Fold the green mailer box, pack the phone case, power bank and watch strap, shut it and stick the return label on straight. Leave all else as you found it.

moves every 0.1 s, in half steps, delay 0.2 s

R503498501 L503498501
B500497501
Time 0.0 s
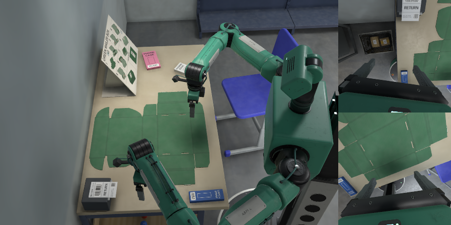C547 R520814547501600500519500598110e565769627 L469805437500600500520500598110e519762358

B499488505
B498476511
B498465516
B497455519
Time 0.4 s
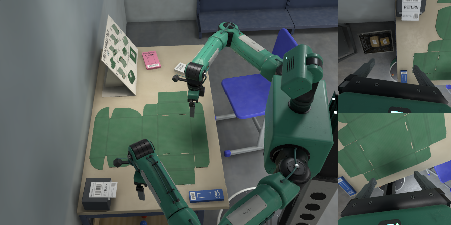C547 R520814548501600501518499598110e565769629 L470805437501600501519499598110e520762360

B497447522
B497441526
B497437528
B496434528
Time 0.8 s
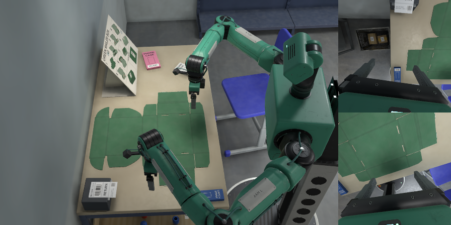C547 R521814562500600500512499599110e561769643 L479805449500600500513500599110e532762372

B496435528
B497438527
B497444524
B497450522
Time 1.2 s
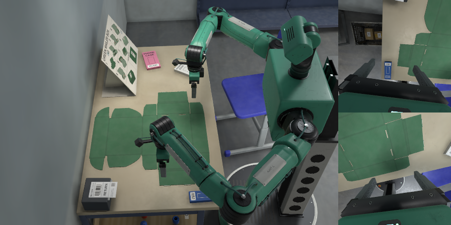C547 R521814581500600500504500600110e553769664 L488805464500600500504500600110e548762392

B497459518
B498469513
B498480509
R501498495
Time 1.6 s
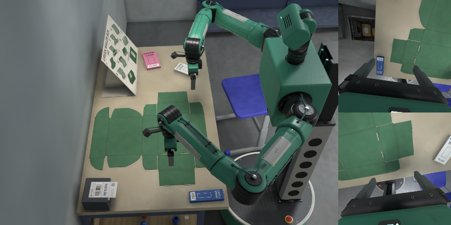C547 R520814594501600500498500600110e546769680 L494805476500600500498500600110e559762408

hold
hold
hold
hold
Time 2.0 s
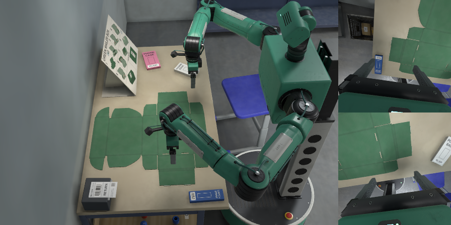C547 R519814595500600501497499600110e544769684 L495805477500600500497500600110e562762412

hold
hold
hold
hold
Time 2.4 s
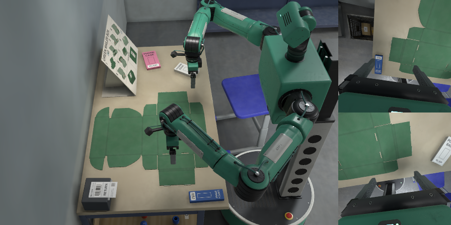C547 R519814596500600500497500600110e545769684 L495805477500600500497500600110e561762412

R503494501 L503494501
R503480501e499484498 L503480501e497484502
R503464501e499466498 L503462501e497464502
R503454501e499454498 L503452501e497454502
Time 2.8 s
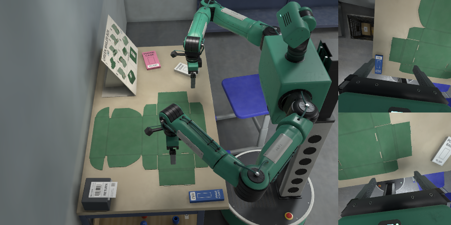C547 R519813595501600501497499600110e545769684 L495804477501600500497500600110e561762412

R503454501e499456498 L503454501e497456502
R501458502e499460498 L503460501e497460502
R501474502e499474498 L503472501e498474501
R503490501
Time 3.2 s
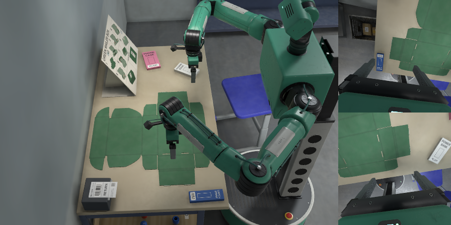C547 R519804595500600501497500600110e545760684 L495794477500600500497500600110e561753412

hold
hold
hold
L503498501
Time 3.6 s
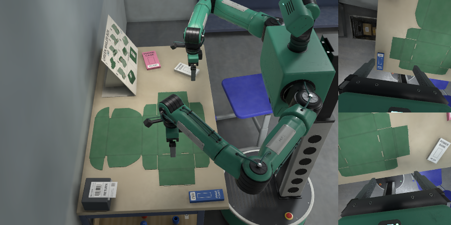C547 R519802595501600501497499600110e545757684 L495792477500600500497500600110e561750412

R504508491500510500500 L500510516502494496484
R507534468498532501500 L492540553508482486500
R509556448498550501500 L485564585513472479479
R510566441498558501500 L484576600516466477500e439538554
R510564441498558501500 L487574600516466477484e442536555
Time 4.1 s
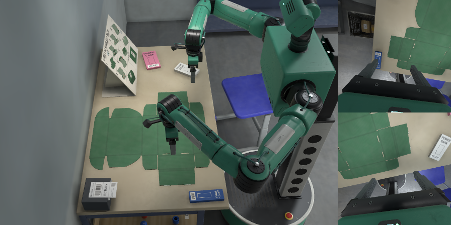C547 R520805592500600500507500600110e543758682 L495796482505600503491497600094e558751414

R514562441498558501500 L489572599516466477500
R515560443498558501500 L489570599516466477484
R513562444499558503500 L486572599516466477500
R511562440498558504500 L483572598516466477484
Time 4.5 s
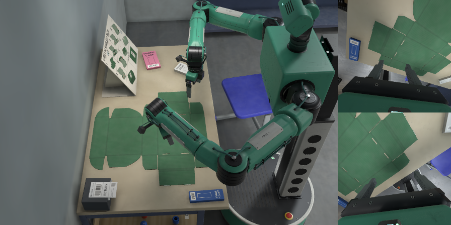C547 R522819579500600500548501587110e535766671 L491813503521596518465490593063e546760426

R511562440497558502500 L481570599516466477500
R512562442498558501500 L482570601516466477485e470558568
R512562445498558501500 L484570600516466477500e474558571
R513562444498558501500 L483570598516466479484e480562572
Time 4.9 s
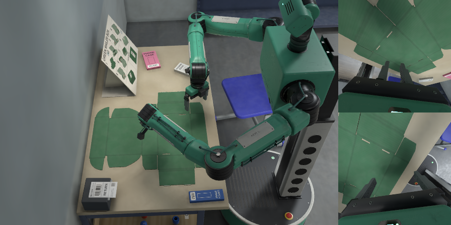C547 R524833567498600499581502559110e530776659 L487828525532588535441490580031e537773440

R512564442497558502500 L481570599516466479500e484566576
R510552450498548504500 L483558582514472480500
R505528474499526503500 L492532546508484490500
R503506494500508500500
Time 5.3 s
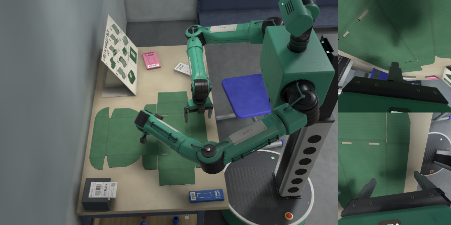C547 R526847554497600500598503519110e527788647 L484844546536577553421494561000e533786455

L502494499501498502500
L502496499
hold
hold
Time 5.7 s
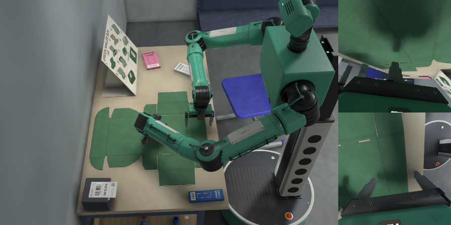C547 R527851551496600500600504507110e527791643 L483848552535573558417496555000e533790460

R501496502
hold
hold
R503498501
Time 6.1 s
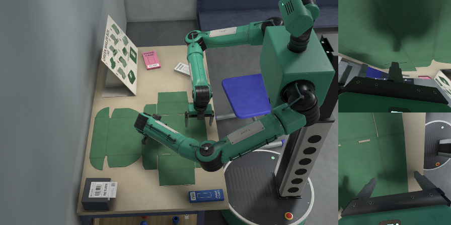C547 R526851551496600500600504507110e527791643 L482848552535573559417496555000e533790460

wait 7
L504496500
hold
hold
hold
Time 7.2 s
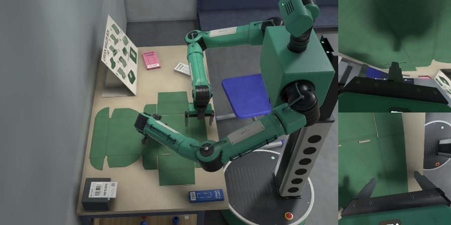C547 R526851551496600500600504507110e527791643 L483848552535573559417496555000e533790459

R496524500 L504524502
R490550499 L505548504
R493552500 L505552504
R496538500 L504536502
R500518500 L504518500
